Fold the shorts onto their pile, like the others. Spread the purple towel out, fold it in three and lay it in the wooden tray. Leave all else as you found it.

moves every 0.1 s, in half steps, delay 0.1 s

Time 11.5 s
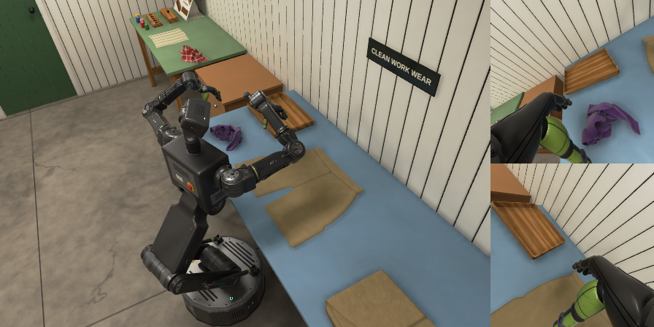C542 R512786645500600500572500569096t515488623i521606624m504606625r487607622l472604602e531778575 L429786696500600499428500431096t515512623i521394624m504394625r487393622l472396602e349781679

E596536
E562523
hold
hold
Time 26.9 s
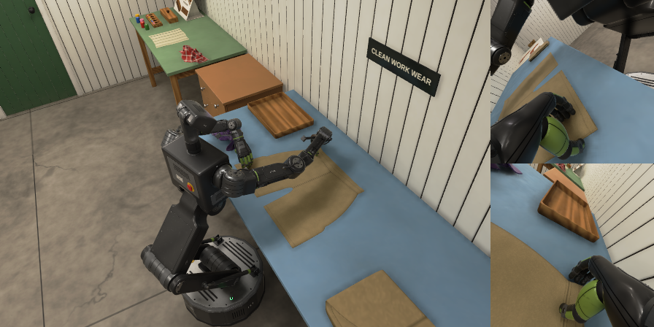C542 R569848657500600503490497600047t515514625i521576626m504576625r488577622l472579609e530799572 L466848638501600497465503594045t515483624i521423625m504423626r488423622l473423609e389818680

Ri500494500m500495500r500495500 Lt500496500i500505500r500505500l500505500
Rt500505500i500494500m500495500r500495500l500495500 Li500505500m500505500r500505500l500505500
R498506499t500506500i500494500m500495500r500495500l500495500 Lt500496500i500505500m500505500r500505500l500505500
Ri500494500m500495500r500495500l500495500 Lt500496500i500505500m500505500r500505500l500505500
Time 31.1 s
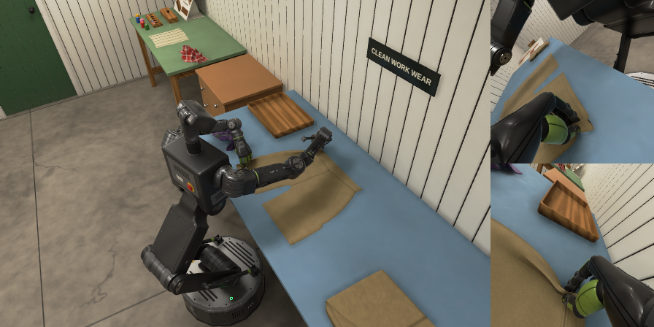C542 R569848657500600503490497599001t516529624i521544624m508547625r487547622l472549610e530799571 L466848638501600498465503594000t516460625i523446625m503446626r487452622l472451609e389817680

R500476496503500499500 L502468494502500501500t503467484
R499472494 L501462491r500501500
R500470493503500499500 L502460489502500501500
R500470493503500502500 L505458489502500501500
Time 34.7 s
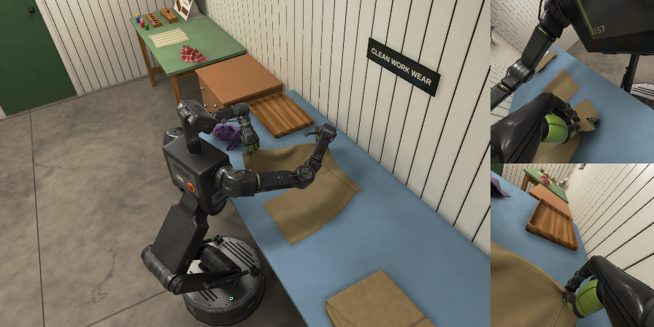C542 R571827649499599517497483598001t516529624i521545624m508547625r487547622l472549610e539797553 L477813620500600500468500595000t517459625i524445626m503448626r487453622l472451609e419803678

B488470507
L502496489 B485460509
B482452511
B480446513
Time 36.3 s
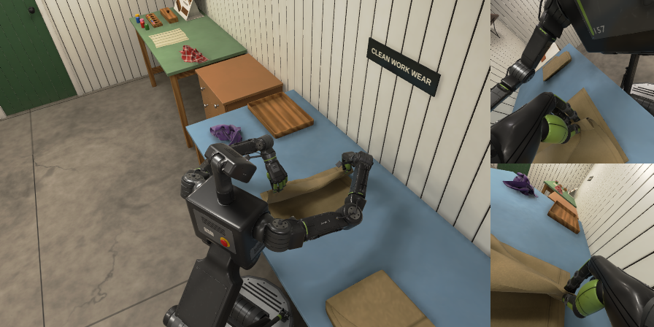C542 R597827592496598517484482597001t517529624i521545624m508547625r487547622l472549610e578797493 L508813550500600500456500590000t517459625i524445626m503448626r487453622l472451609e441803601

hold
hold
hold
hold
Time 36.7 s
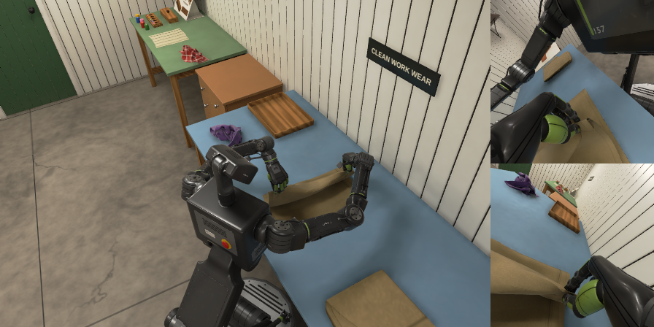C542 R597828593497599517483483597001t517529624i521545624m508547625r487547622l472549610e578797493 L508813551500600500455500590000t517459625i524445626m503448626r487453622l472451609e442803601

hold
hold
hold
hold
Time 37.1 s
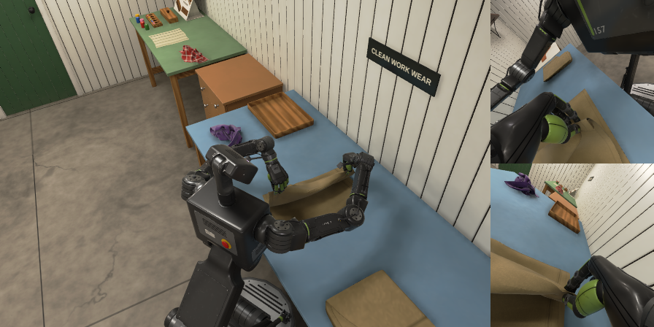C542 R598827592497598517483483597001t517529624i521545624m508547625r487547622l472549610e578797493 L508813550500600500455500590000t517459625i524445626m503448626r487453622l472451609e442803601

hold
hold
hold
R500500497503500500500 L503502487502500501500
R500504497 L509506477504500501500
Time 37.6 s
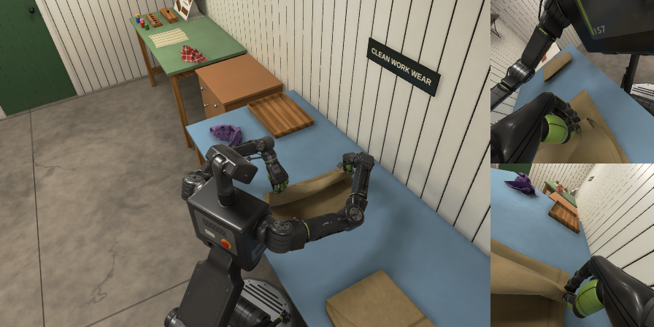C542 R597827592497598517483482597001t517529624i521545624m508547625r487547622l472549610e578798492 L508813550500600500455500589000t517459625i524445626m503448626r487453622l472451609e443803601

R501508496504502501500 L513508469506502502500
R501508496507502501500 L513508466506502502500
R501508496507500501500 L514512465506502502500
R500508497507500501500 L514514465506502502500
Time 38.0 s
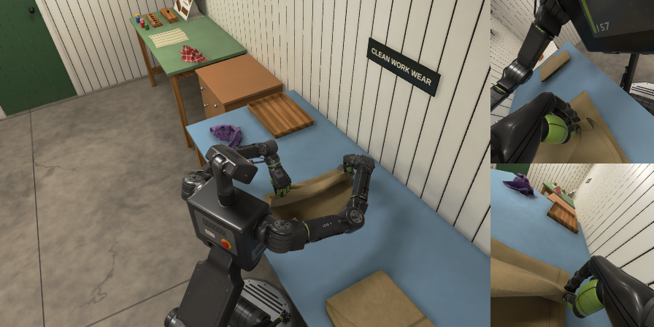C542 R598829591496598521484478596001t517529624i521545624m508547625r487547622l472549610e578800490 L511816543498600504456495590000t517459625i524445626m503448626r487453622l472451609e449802598

R501510498507502501500 L514518465506502502500
R503510497507502501500 L515518463506502502500
R501512496507502501500 L515520463507502504500
R501512496508500499500 L514522465507502504500
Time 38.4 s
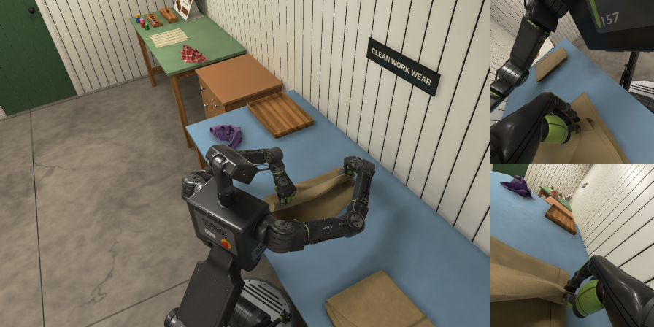C542 R599832591496596526486473595001t517530624i521545624m508547626r487547622l472549610e578804488 L515820536496600509458490590000t517459625i524445626m503448626r487453622l472451609e457802595

R501512496508500499500 L513524466509502502500
R501512496509500502500 L513526466509500502500
R501512496509500502500 L513528469509498502500
R502512494510498501500 L512530471507498504500
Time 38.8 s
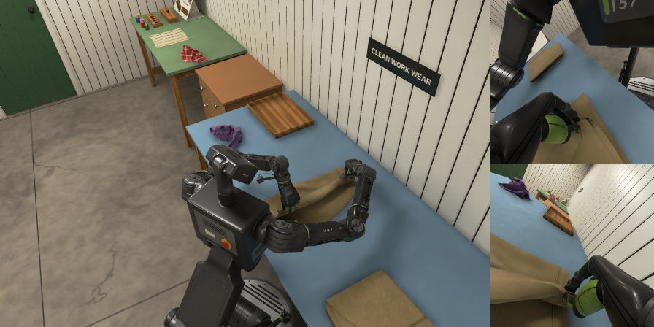C542 R600835591495594532486467593001t517530624i521545624m508547626r487547622l472549610e578807485 L518826529493599515459483590000t517459625i524445625m503448626r487453622l472451609e464803591

R502512494510498501500 L510532472507500504500
R501512496510498501500 L510532472507500504500
R501512496509498502500 L509532474509500502500
R500510494509498502500 L507534477509500502500
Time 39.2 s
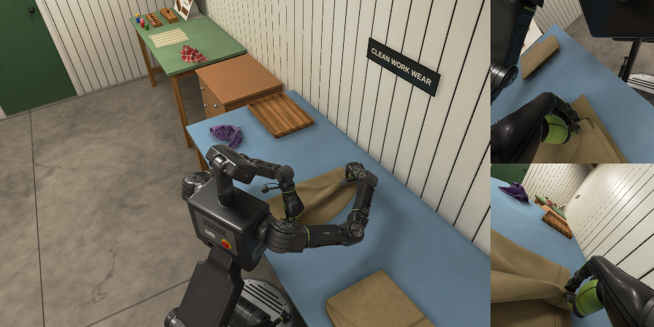C542 R601838590494592539485460591001t517530624i521545624m508547626r487547622l472549610e577811483 L521833523490597521459477588000t517459625i524445625m503448626r487453622l472451609e469804586

R500510494507498501500 L507532480507498504500
R501508496507498501500 L507530482506498502500
R500508497507498501500 L506528484506500502500e516490490
R500506497507500501500 L503524487506500502500e514480496
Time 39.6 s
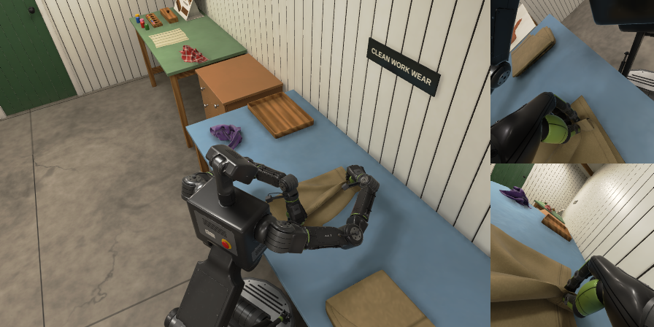C542 R601841589492589544484455588001t517530624i521546624m508547626r487547622l472549610e576814482 L523840519487596526459471587000t517459625i524445625m503448626r487453622l472451609e473805582

L501512493e508482499
R498500499
R497498500
hold
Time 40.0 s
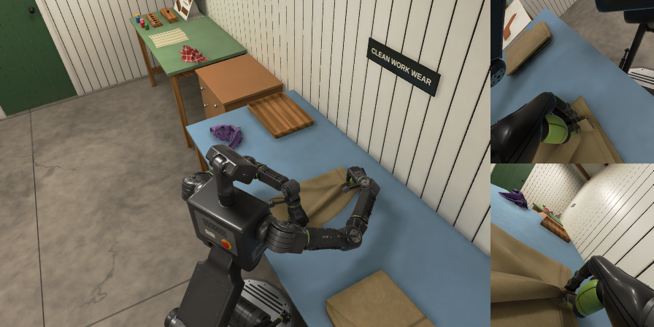C542 R602842589492588546484453587001t517530624i521546624m508547626r487547622l472549610e575815482 L524843518486595528459469586000t517459625i524445625m503448626r487453622l472451609e474802582

hold
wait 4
Li496517493
Rt501522493i499494497m497496497r499506501l499505501 Lt501478490i497510496m501503497r500494501l499495501
Rt499504499i500513502m496512500r500514501l498515501 L497498497t499502498i498494500m501489500r499485501l497485502e502486504
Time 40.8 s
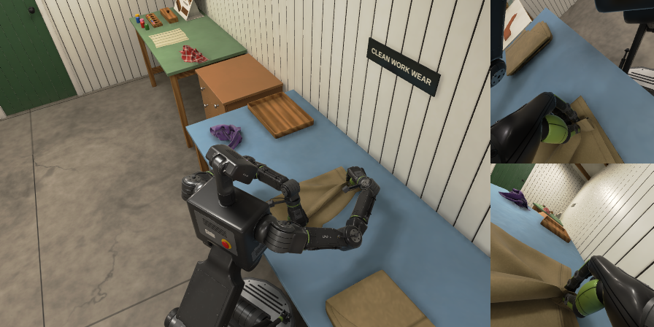C542 R602842589492588546484453587001t517531624i521546624m507548626r487549622l472550610e575815482 L524843518487595528459469586000t516459625i523445626m504448626r487452622l472450609e474802582

Rt498490501i501526502m497525500r500522501l499522500 Lt499520500i499486500m500479500r499476502l500476500e502486504
Rt498485501i500526500m499520499r500521500l501521499 Lt499525500i498482500m500481500r500477500
R496498499t499485501i499517499m500512499r501513499 Li499485500m500487500r501488499
Rt500494500m500507499r500507499l502507499 L497498500t500508500i500493500r501495498l501494499
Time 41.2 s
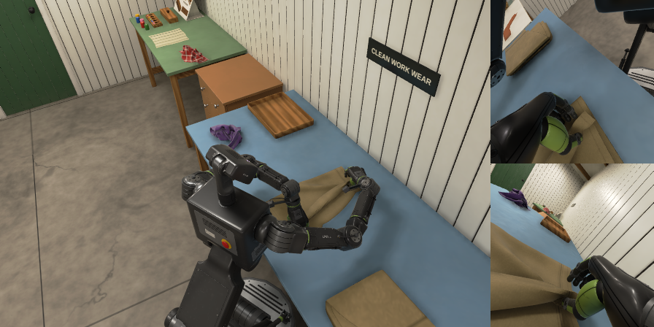C542 R601842589492588546484453587038t515519624i521573625m504571625r487573622l471575610e575815482 L524843518486595528459469586038t515480624i521427626m504427625r487426623l472426610e474801583

Rt500499500 Lm500498500
hold
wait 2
Le502494501
L497498497e502486504
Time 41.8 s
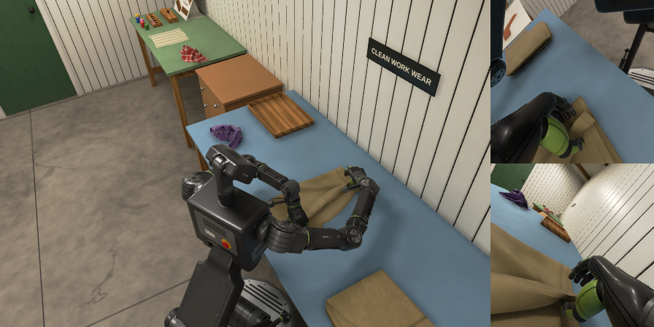C542 R601842589492588546484453587042t515518624i521575625m504576625r487576622l473578609e575815482 L524843518486595528459469586042t515482625i521425626m504425625r487425621l472423609e474800583

Le502484504
L495500496e502482504
Le502482504
R496498499 Le502484504
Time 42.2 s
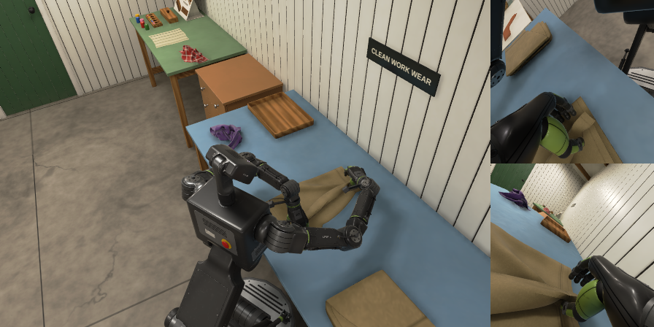C542 R601842589492588546484453587042t515518624i521575625m504576625r487576622l473578609e575815482 L523843517487595528459469586042t515482625i521425626m504425625r487425621l472423609e475796584

L496498499
R497498497 L495498496
R497496497
hold
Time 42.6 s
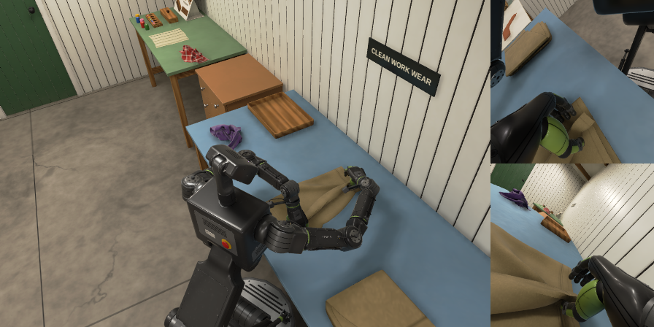C542 R601842589492588546484453587042t515518624i521575625m504576625r487576622l473578609e575815481 L523843517486595528459469586042t515482625i521425626m504425625r487425621l472423609e475795584

L496500499
hold
hold
hold
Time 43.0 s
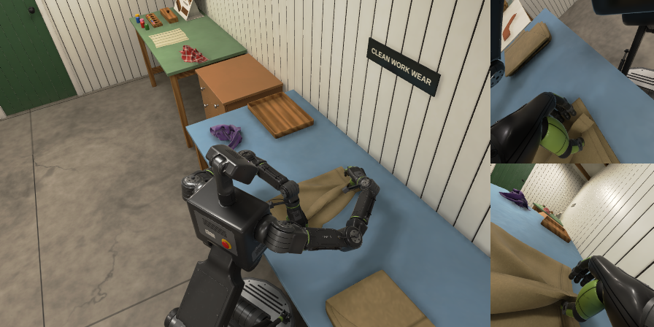C542 R601842589492588546484453587042t515518624i521575625m504576625r487576622l473578609e575815481 L523843517486595528459469586042t515482625i521425626m504425625r487425621l472423609e475795584

R495498503491500498500 L496498505494500495500
R491498508483502496500 L495500509488500492500
R490498512477504496500 L494502510484500491500
R490500512476504498500 L494502510481500492500
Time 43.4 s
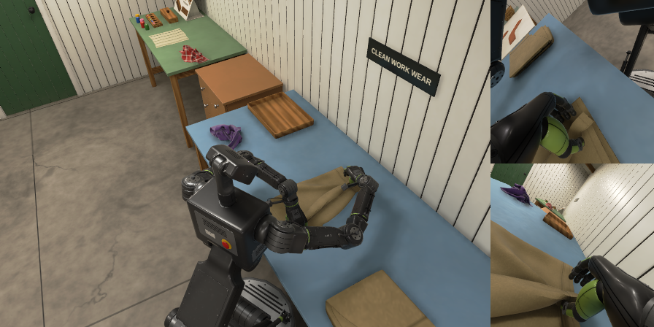C542 R600843590494593537485463592042t515518624i521575625m504576625r487576622l473578609e576812484 L522844518491597521458477588042t515482625i521425626m504425625r487425621l472423609e470798587

R492500509474504496500 L494502508479500490500
R491498508473504495500 L495502506478500489500
R493498505471506494500 L495502506478500489500
R493500505470506495500 L495504506478500489500
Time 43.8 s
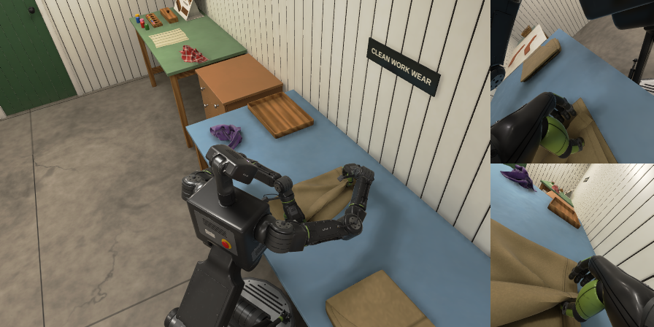C542 R599843591497598517488482598042t515518624i521575625m504576625r487576622l473578609e576805491 L522845519498600504457495590042t515482625i521425626m504425625r487425621l472423609e461805591

R495500503470506495500 L496504505478500489500
R496498502473504495500 L496502502479500490500
R500498494480504496500 L500500494487500494500
R503500484488504498500 L504500485493500496500
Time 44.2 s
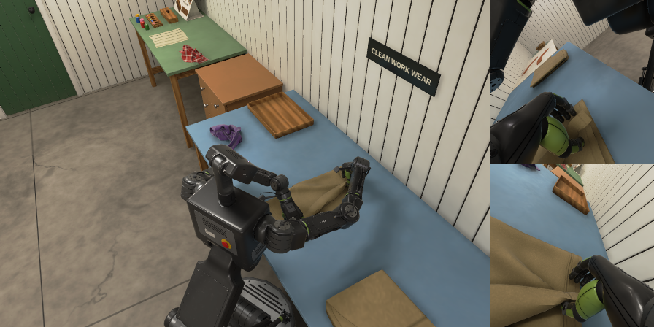C542 R599844590500600498491502600042t515518624i521575625m504576625r487576622l473578609e574799499 L522845519504599490457511590042t515482625i521425626m504425625r487425621l472423609e454811593

R508500475493502499500 L511502475
R512500468493502499500 L513502469498500499500
R512500468491502498500 L513500469498500499500
R512500468491504498500 L510498472e520498488
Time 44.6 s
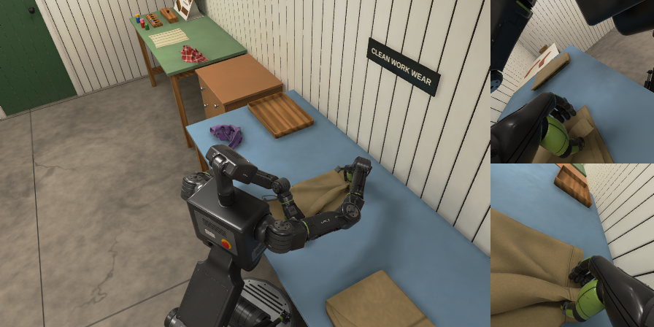C542 R602845584501600492493508599042t515518624i521575625m504576625r487576622l473578609e576799496 L525846513505599488457513590042t515482625i521425626m504425625r487425621l472423609e458813590

R509498471 L509498474498500499500t500499500e519498490
R509496474497502500500e511494481 L508498475498498499500
R508496475 L509498477
R509494474500502500500 L509498477
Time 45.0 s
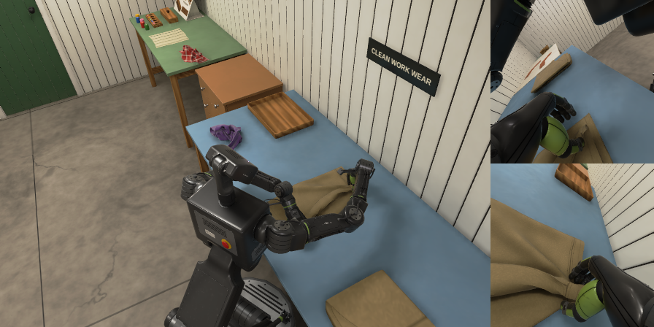C542 R604844578501599489495511599042t515518624i521575625m504576625r487576622l473578609e579798491 L528846507506599487457514589043t515483625i521425626m504425625r487425621l472423609e462813587

R508498475 L508498478500498500500
R508496475500502500500 L507498480t500498500
R507496477 L506498481500498497500
R507496480500502500500 L506498481500498497500
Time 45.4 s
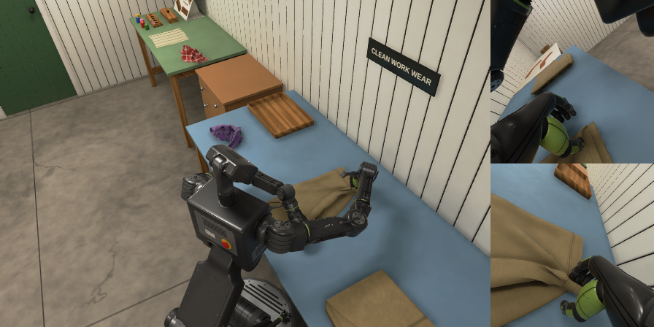C542 R607844573501599489496511599042t515518624i521575625m504576625r487576622l473578609e580799486 L530846503506599488456514589042t515482625i521425626m504425625r487425621l472423609e465813584

R506496481 L504496483500498500500t500498499
R506496481500502500500 L504498485
R506496481 L506498487
R506496484 L505496488t500501500
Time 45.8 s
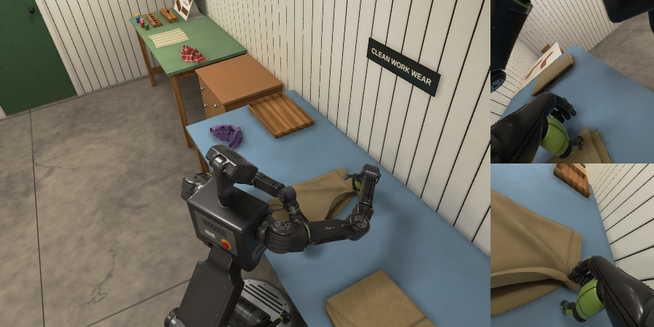C542 R608844569500599489497511599042t515518624i521575625m504576625r487576622l473578609e582799482 L531846500506599488455514588040t515480624i521425626m504425625r487425621l472423609e468813582

L501496493
R497496497
hold
hold
R494470498503502500500t500494500i500506500m500506500r500506500l500506500 L497470503502496501500t500507501i500494500m500494500r500494500l500494500
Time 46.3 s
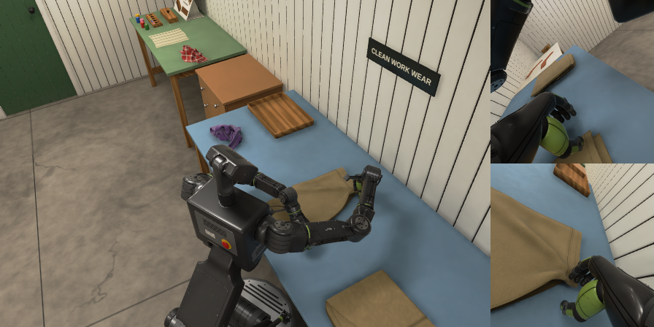C542 R609844568500599489497511599042t515518624i521575625m504576625r487576622l473578609e582799481 L532845499506599488455514588041t515481624i521425626m504425625r487425621l472423609e469813582

R491444495506504500500t500482500i500518500m500518500r500518500l500514499 L498444506504492501500t500519501i500482500m500483500r500484501l501486499
R488440492r501515500l500514499 L495440509504488501500m500484500r500484500l501486499
R484454494503502500500i500510500m500510500r500510500 L494452513503484503500r500489500
R481466497503504500500l500504499 L491462526503478503500
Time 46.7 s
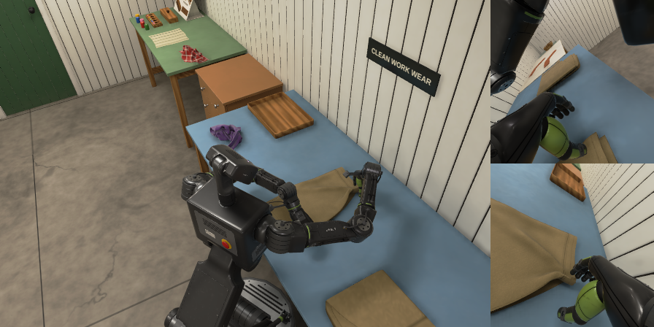C542 R607835567500600492499508600075t515502625i521592625m504592625r488592622l472593608e583796478 L531836500506599491449511585074t515498625i521408626m504409626r487409622l473408608e470807584

R477474499503504500500 L484470534502474501500l500498499
R473478501503504500500 L480474546502472501500
R471478504503506500500 L476474556502470501500
R467478508503506500500 L470474566500468503500
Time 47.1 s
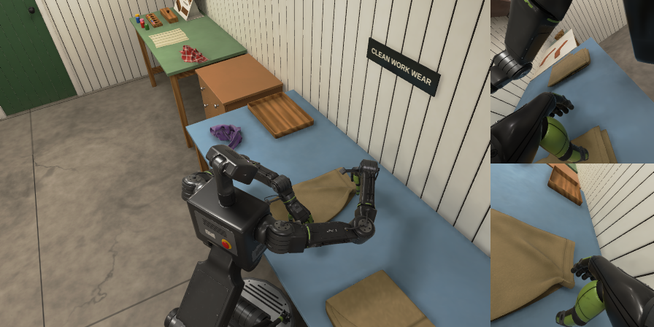C542 R602829567500600494502506600078t515500624i521593625m504593625r487593622l472595607e584795476 L528830509506600493433509574077t515500625i521407626m504407625r487407622l473406607e464803590

R464480512503504500500e501492498 L465476578500468503500
R460482513503504500500 L462478588503466503500
R457484516503506500500 L458480593503466503500
R455486517503506500500 L457484597502466504500
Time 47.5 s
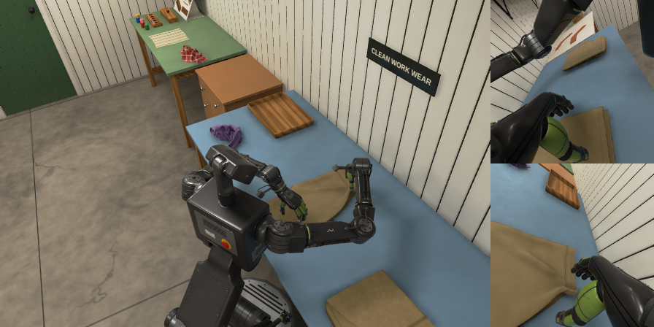C542 R595826570500600496506504600078t515500624i521593625m504593625r487593622l472595607e584794476 L522825527506600496417507555078t515500625i521407626m504407625r487407622l473405607e449800599

R453486518503506500500 L456486599502464504500
R453488518504506501500 L457488597503464503500e410478526
R453492515504506501500 L458490596503464503500
R456496512503506500500 L462494588503462503500
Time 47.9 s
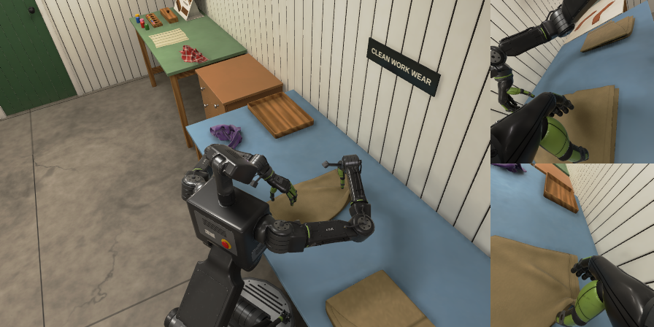C542 R586824574500600499511501599078t515500624i521593625m504593625r487593622l472595607e584795478 L513823548505600498405505531078t515500625i521407626m504407625r487407622l473405607e429797605

R457498511500506500500 L465496578500462503500
R455498509500506500500 L468498575500462503500
R457496508500506500500 L471498572502464501500
R458496506500506500500 L470498569502464501500
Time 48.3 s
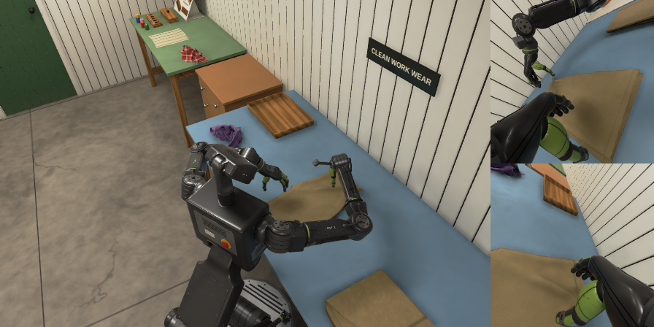C542 R576824576500600500516500599078t515500624i521593625m504593625r487593622l472595607e583795481 L506822566503600499400503503078t515500625i521407626m504407625r487407622l473405607e415795605

R458496506500504500500 L470500566500464503500
R458498506500506500500 L473500566500462503500
R458500506500506500500 L474500565500462500500
R459500505500506500500 L474500562500464500500
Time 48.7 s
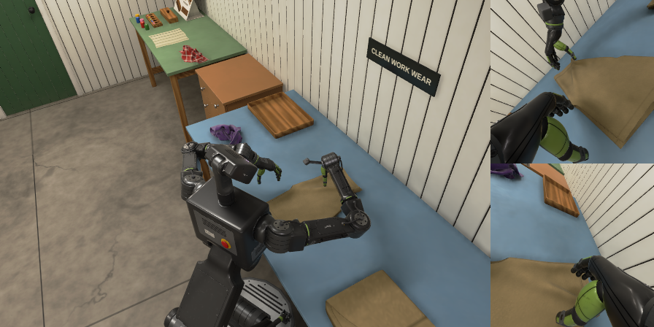C542 R567823578500600500520500598078t515500624i521593625m504593625r487593622l472595607e582796485 L500823581502600500403502475078t515500625i521407626m504407625r487407622l473405607e406794604

R461498503 L474500559502466501500
R459498505500504500500e494496519 L478500557502466501500
R462500505500506500500 L478500554500466503500
R463500503500506500500 L479500550499468502500
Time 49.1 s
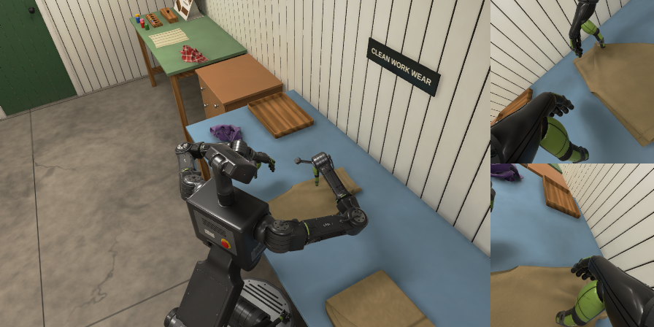C542 R559824580500600500524500597078t515500624i521593625m504593625r487593622l472595607e580796489 L495823594501600500413501451078t515500625i521407626m504407625r487407622l473405607e401793603

R463500503500504500500 L480500549500470500500
R465500502500504500500 L481502544502472501500
R466500500500504500500 L484504541502472501500
R469500500500504500500 L486504538502474501500e497494500
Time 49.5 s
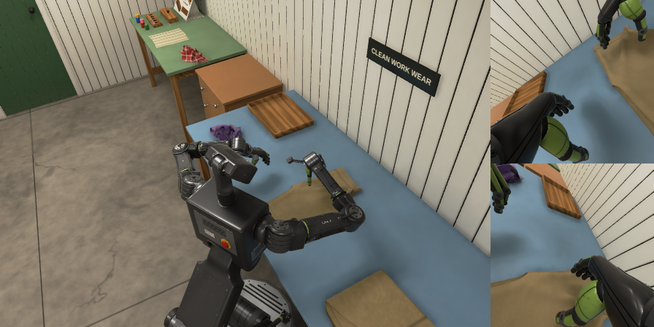C542 R551824581500600500527500596078t515500624i521593625m504593625r487593622l472595607e578796493 L491824604501600500426500432078t515500625i521407626m504407625r487407622l473405607e398793603

R470500501502504501500 L486502535502474501500
R473500501500504500500 L486500532500476500500
R477502499500504500500 L489502525500480500500
R486498498 L494500516502488501500
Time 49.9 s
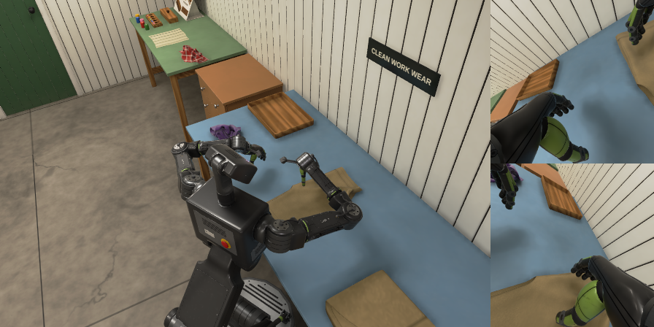C542 R545825581500600500530500595078t515500624i521593625m504593625r487593622l472595607e577797496 L488825612501600500440500420078t515500625i521407626m504407625r487407622l473405607e398792603

hold
R500498497 L501498496500500500500
hold
L500498497
